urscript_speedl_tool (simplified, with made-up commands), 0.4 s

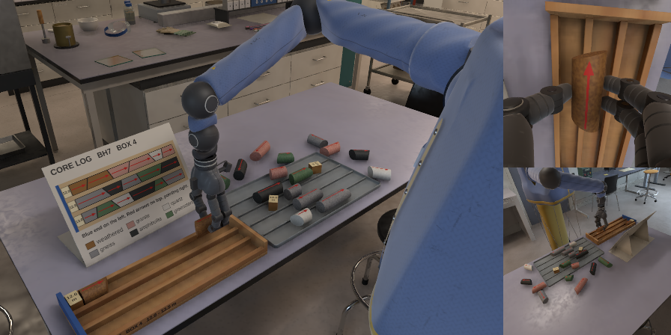R -119 743 971, 1 100 1, 66 0 -75, 36, tips 0 -30 176, 15 28 178, -15 29 178. Base. Camera 857, 0 51 86, 100 0 0

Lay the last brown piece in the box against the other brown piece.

speedl(in_tool([-0.226, -0.031, 0.000, 0.00, 0.00, 0.02]), a=5)
rq_move(220)
set_thumb([0.000, 0.000, 0.000])
set_index([0.000, 0.000, 0.000])
set_middle([0.000, 0.000, 0.000])
set_base([0.000, 0.000, 0.000])
